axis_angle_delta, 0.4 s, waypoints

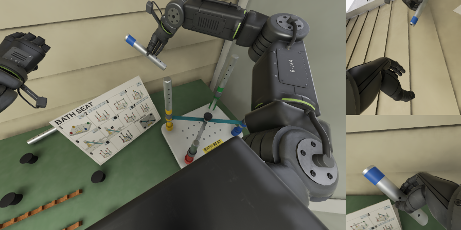R 626 -198 387, 6 65 -75, 89 -38 -26, 24, tips 13 20 104, 18 56 105, 4 56 106, -10 55 102, -23 52 92. L 626 153 463, 92 16 -36, -32 82 -47, 51, tips 12 -7 104, 17 -71 106, 4 -71 106, -10 -71 102, -23 -73 92. Base. Camera 115 -35 652, 49 -28 -82, -49 -87 0

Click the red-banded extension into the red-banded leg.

right position: 0.1 0.2 0.0; rotation: -0.75 0.57 0.33 0.2; gripper: 0.9; thumb: 0.1 2.9 -1.1; index: -0.1 -1.7 -0.6; middle: 0.0 -0.9 -0.3; ring: 0.0 -0.4 -0.1; little: 0.0 0.0 0.0
left position: 0.1 0.2 -0.1; rotation: -0.64 0.59 0.50 0.2; gripper: 5.1; thumb: 0.0 0.0 0.0; index: 0.0 0.0 0.0; middle: 0.0 0.0 0.0; ring: 0.0 0.0 0.0; little: 0.0 0.0 0.0
base: 2.7 6.2 -1.8
